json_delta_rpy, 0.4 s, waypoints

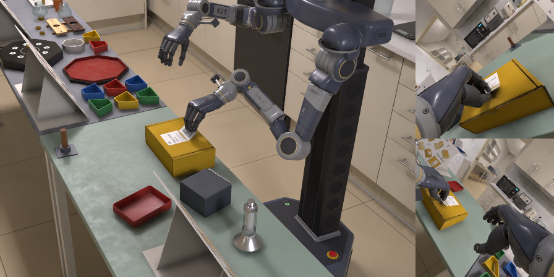R 445 -261 234, 28 19 -94, 78 52 34, 66, tips 15 7 124, 21 87 125, 4 87 126, -12 88 122, -28 90 109. L 486 -14 102, 43 6 -90, -89 -10 -44, 0, tips 16 -37 124, 22 -51 125, 4 -52 123, -12 -55 120, -28 -55 110. Base. Camera 1152 1561 1118, -36 -77 -53, -91 41 2

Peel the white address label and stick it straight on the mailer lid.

{"right": {"position": {"x": 0.5, "y": 0.1, "z": -0.2}, "thumb": {"thumb_x": 0.1, "thumb_y": -0.2, "thumb_z": 0.0}, "index": {"index_x": 0.0, "index_y": 0.2, "index_z": 0.0}, "middle": {"middle_x": 0.1, "middle_y": -0.4, "middle_z": 0.1}, "ring": {"ring_x": 0.0, "ring_y": 0.2, "ring_z": 0.0}, "little": {"little_x": 0.1, "little_y": 0.0, "little_z": 0.2}}, "left": {"position": {"x": 5.1, "y": 0.1, "z": -2.2}, "rotation": {"roll": -0.7, "pitch": 16.5, "yaw": -0.5}, "grip": 0.23, "thumb": {"thumb_x": -0.2, "thumb_y": 12.7, "thumb_z": 0.1}, "index": {"index_x": -0.1, "index_y": -15.9, "index_z": 0.0}, "middle": {"middle_x": 0.0, "middle_y": -14.5, "middle_z": 1.4}, "ring": {"ring_x": 0.0, "ring_y": -11.2, "ring_z": 1.0}, "little": {"little_x": 0.0, "little_y": -11.2, "little_z": 0.0}}}
